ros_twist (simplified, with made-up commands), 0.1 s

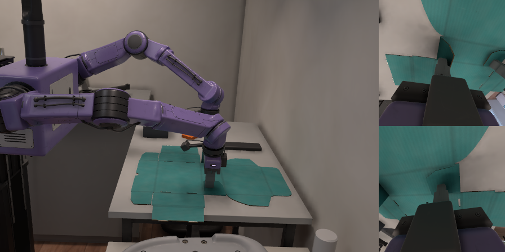R 626 -63 21, -1 18 -98, 5 -98 -18, 0. L 615 127 64, 0 -7 -100, 7 -99 7, 0. Base. Camera 580 -1174 603, -3 94 -33, 100 5 6

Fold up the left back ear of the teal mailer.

right_twist: {linear: {x: 0.000, y: 0.000, z: 0.000}, angular: {x: 0.00, y: 0.00, z: 0.00}}
right_gripper: {position: 0.000}
left_twist: {linear: {x: 0.002, y: -0.063, z: -0.079}, angular: {x: -0.20, y: -0.01, z: -0.01}}
left_gripper: {position: 0.000}
cmd_vel: {linear: {x: 0.000, y: 0.000}, angular: {z: 0.00}}
